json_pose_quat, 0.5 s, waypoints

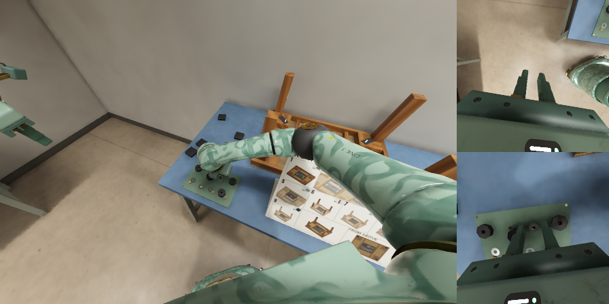R 515 -82 57, 26 -18 -95, -56 -83 1, 33. L 556 382 358, 21 5 -98, -67 -72 -18, 21. Base. Head -15 50. Camera 152 -20 640, 62 -17 -77, -26 -97 0
{"right": {"position": [0.515, -0.082, 0.057], "rotation": [0.050, 0.945, -0.287, 0.150], "gripper": 0.033}, "left": {"position": [0.556, 0.382, 0.358], "rotation": [0.062, -0.922, 0.371, -0.089], "gripper": 0.021}, "base": [0.000, 0.000, 0.000], "head": [-0.263, 0.871]}

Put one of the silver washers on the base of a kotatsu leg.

{"right": {"position": [0.511, -0.077, 0.021], "rotation": [0.045, 0.956, -0.240, 0.159]}, "left": {"position": [0.555, 0.382, 0.358]}}
